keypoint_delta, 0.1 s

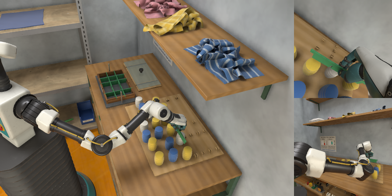R 172 984 886, 9 100 3, 94 -10 31, 0, tips 15 38 124, 23 51 126, 5 51 123, -10 40 60, -20 39 54. Base. Camera 1116, 0 65 76, 100 0 0

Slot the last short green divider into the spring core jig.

R500501499500499501500499501t506537479i495480490m500486492r500500500l501500500 B500554491
